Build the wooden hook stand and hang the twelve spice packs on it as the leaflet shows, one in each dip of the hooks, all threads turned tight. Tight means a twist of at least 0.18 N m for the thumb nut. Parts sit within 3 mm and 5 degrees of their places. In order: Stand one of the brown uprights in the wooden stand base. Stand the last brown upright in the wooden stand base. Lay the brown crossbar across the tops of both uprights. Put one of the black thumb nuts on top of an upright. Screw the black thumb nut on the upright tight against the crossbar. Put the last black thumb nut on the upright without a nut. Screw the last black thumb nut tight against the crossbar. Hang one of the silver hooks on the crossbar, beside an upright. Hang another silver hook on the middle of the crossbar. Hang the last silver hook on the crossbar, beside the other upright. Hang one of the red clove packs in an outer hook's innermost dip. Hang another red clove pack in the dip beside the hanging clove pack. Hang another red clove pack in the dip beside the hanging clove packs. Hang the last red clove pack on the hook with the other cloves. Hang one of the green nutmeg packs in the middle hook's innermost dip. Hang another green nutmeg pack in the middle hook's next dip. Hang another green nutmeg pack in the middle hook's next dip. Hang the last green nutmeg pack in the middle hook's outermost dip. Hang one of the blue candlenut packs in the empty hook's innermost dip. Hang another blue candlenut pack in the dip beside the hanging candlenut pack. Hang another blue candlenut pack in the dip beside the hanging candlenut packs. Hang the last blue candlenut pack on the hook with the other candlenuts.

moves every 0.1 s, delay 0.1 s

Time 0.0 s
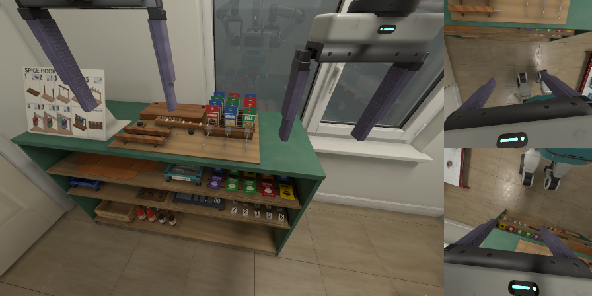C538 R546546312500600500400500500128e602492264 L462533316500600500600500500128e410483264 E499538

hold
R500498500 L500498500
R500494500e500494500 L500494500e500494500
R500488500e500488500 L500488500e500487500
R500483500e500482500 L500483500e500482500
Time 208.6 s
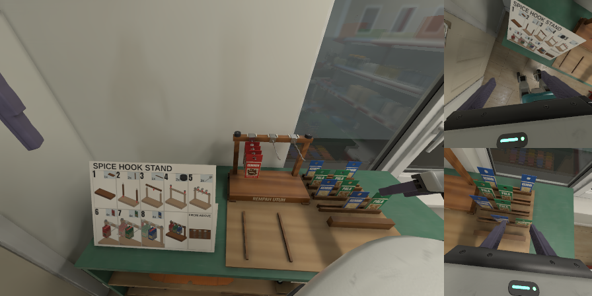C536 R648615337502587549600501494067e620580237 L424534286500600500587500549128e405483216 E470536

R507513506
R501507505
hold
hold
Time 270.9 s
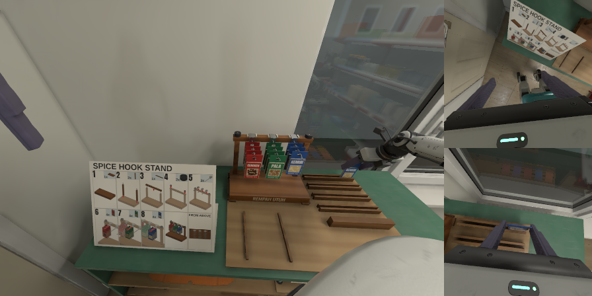C536 R654634388503587548600500494067e623551291 L424534286500600500587500549128e405483215 E470536

R500500500500500500487
R500500500
hold
hold
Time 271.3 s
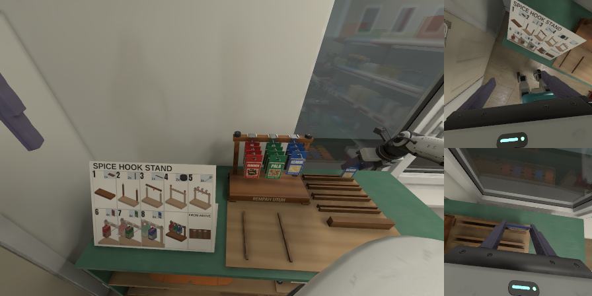C536 R654634388503587548600500494061e622550291 L424534286500600500587500549128e405483215 E470536

hold
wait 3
R500494500
R499487500e504499493
R497477498e507498489
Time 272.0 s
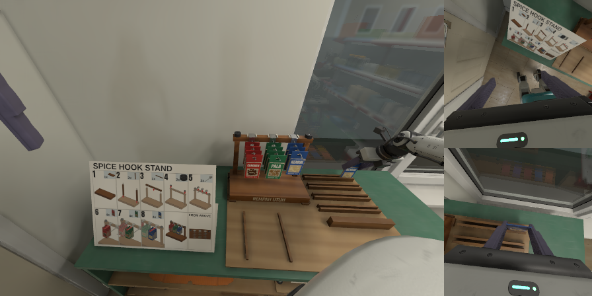C536 R654633389503587548600500494058e623550291 L424534286500600500587500549128e405483215 E470536

R494471496e508500481
R482474489e512502474
R470481482e513504466
R462484476e512505464
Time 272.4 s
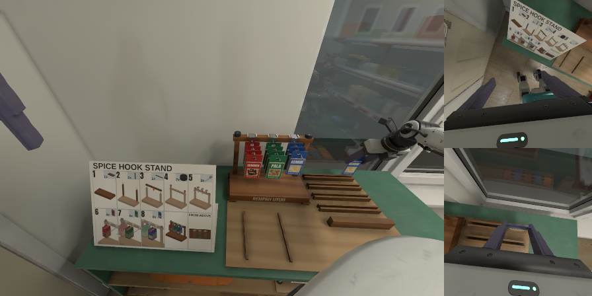C536 R650622386503588548600500494058e626550283 L424533286500600500587500549128e405483215 E470536

R457484474e509504464
R455485472e506504469
R454486472e504503474
R453486473
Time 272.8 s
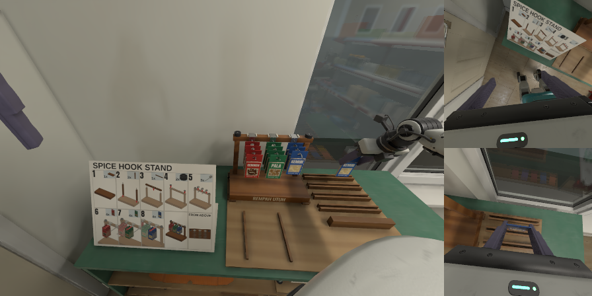C536 R635615377504587549600499494058e630552267 L424533286500600500587500549128e405483216 E470536

R453487472
R453487472e501501485
R453487472e501501487
R453487472e501501490
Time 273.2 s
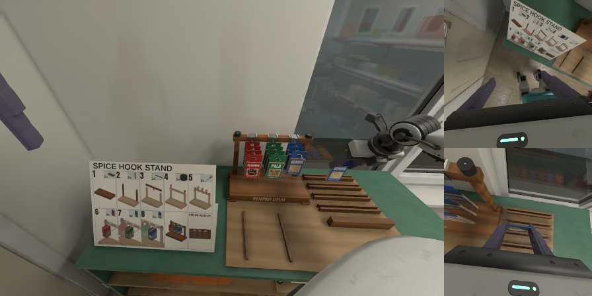C536 R613608363504587549600499494058e631552258 L424533286500600500587500549128e405483216 E470536

R453487472e500500497
R452488475e500500505
R450491479e499498516
R450495488e499496527
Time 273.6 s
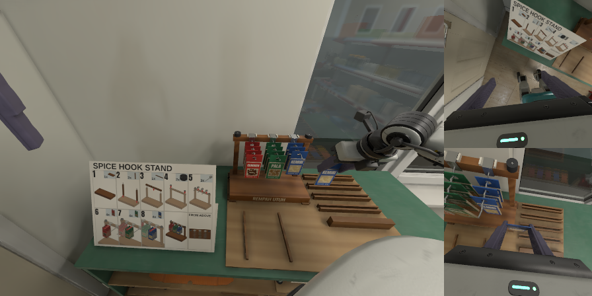C536 R593601352504587549600499493058e631552256 L424533286500600500587500549128e405483216 E470536

R454498496e496494537
R466501500
R479501500
R490500500
